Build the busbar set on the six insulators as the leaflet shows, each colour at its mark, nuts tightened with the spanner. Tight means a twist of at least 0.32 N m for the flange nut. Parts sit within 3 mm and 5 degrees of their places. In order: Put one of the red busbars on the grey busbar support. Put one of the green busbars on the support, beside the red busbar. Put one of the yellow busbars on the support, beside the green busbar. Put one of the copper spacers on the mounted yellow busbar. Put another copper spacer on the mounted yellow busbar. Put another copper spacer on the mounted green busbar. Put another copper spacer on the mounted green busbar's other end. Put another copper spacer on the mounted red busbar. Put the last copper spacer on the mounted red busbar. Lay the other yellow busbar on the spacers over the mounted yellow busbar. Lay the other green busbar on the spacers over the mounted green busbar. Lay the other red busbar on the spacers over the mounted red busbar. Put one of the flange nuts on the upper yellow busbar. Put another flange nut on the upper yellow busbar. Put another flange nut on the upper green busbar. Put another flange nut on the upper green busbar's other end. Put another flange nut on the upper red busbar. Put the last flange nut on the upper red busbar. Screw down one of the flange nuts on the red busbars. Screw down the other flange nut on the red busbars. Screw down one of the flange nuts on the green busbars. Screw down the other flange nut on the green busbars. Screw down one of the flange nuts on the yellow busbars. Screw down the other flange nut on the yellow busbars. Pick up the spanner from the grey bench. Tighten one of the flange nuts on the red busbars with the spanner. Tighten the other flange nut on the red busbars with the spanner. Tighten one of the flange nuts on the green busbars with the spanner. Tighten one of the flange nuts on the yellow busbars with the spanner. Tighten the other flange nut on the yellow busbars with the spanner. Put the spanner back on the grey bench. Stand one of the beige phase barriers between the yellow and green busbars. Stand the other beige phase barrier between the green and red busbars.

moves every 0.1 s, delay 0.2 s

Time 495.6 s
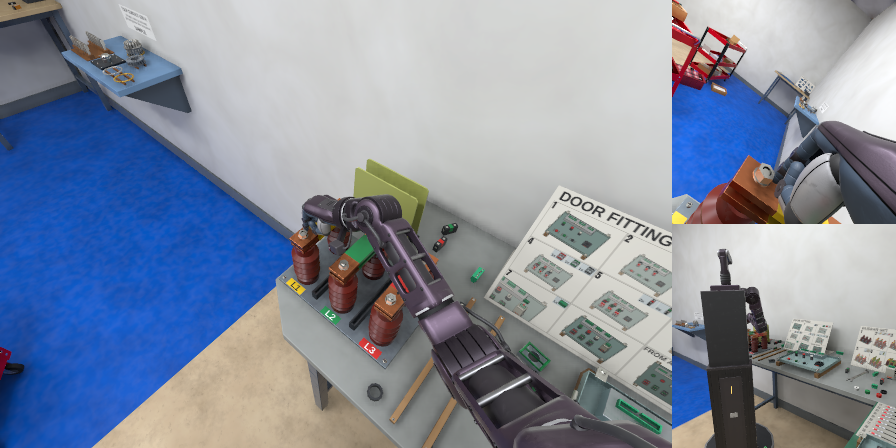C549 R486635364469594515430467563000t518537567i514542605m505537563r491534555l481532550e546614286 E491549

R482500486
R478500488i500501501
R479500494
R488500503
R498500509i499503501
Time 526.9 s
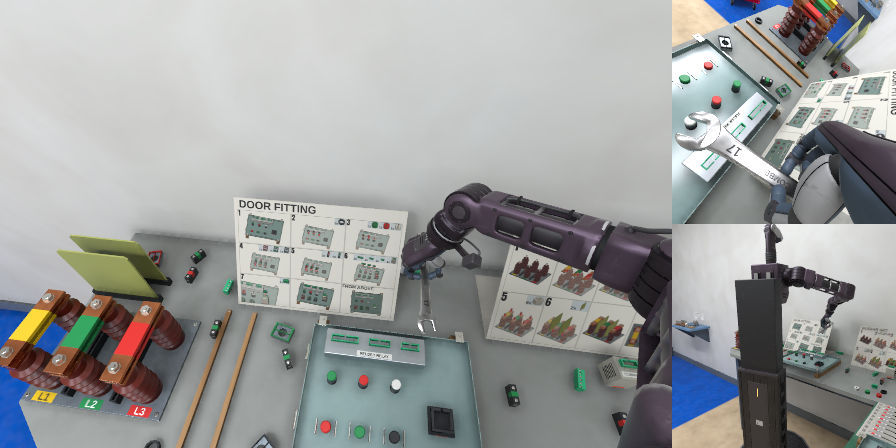C549 R544643339532595493406532513005t514525592i516548590m505538553r491536548l483533545e591574292 E491549

B514574540
B514574540
B514573540
B514570538
B514569538
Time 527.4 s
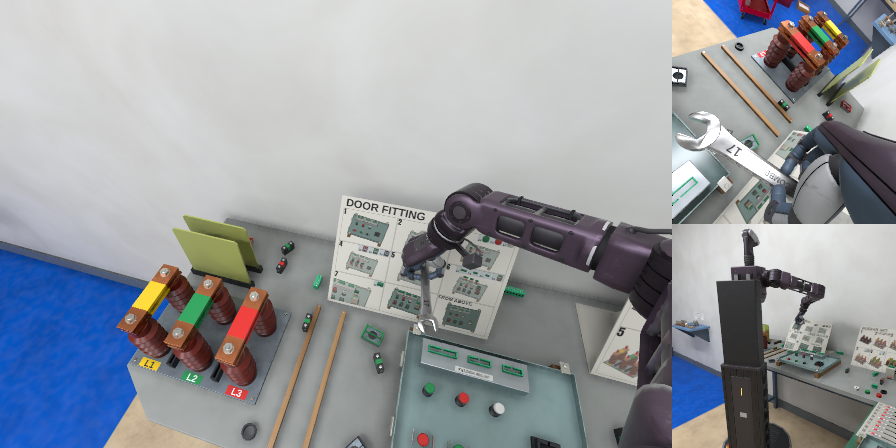C549 R544643339532595493406533513005t514525592i516548590m505538553r491536548l483533545e597574291 E491549

B513566536
B512562534
B512558532
B511554529
B510550527
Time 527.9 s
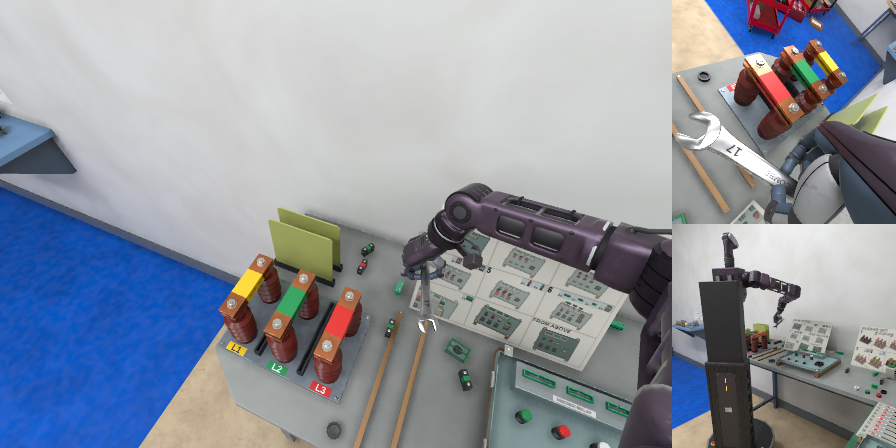C549 R545643339532595493406533513005t514525592i516548590m505538553r491536548l483533545e593574292 E491549

B509544524
B508539522
B507533518
B506526514
B505520511
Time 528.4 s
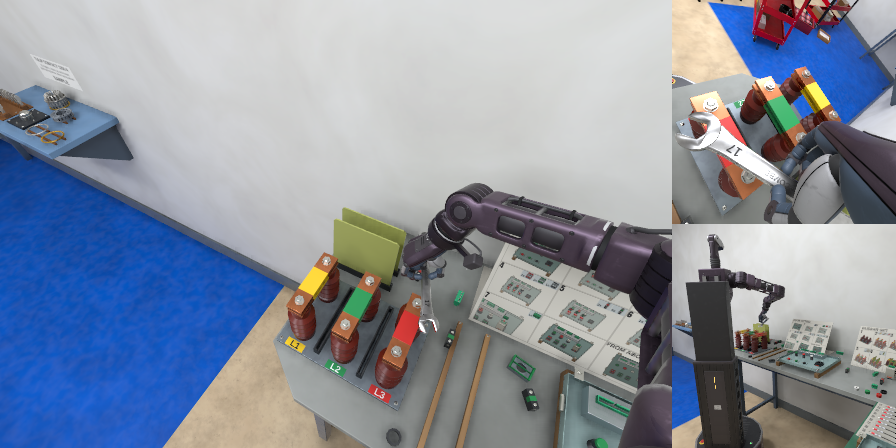C549 R545643339532595493406533513005t514525592i516548590m505538553r491536548l483533545e593574292 E491549

B503513507
R500499499 B501507504
hold
hold
hold
